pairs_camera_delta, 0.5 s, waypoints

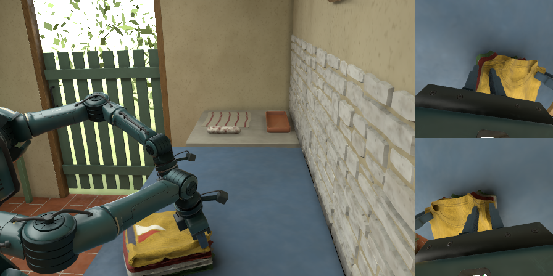R -16 269 936, 21 78 59, 36 50 -79, 24. L -74 215 1099, 36 92 15, 23 8 -97, 24. Base. Camera 1449, -4 -95 -32

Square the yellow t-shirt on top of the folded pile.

R: position x=+5 y=+1 z=-15 rotation rx=+0.0 ry=+0.1 rz=+0.0 grip=+7 | L: position x=-4 y=-9 z=+12 rotation rx=+0.0 ry=+0.0 rz=-0.1 grip=+7 | base forward=+0 left=+0 turn_left=+0.0
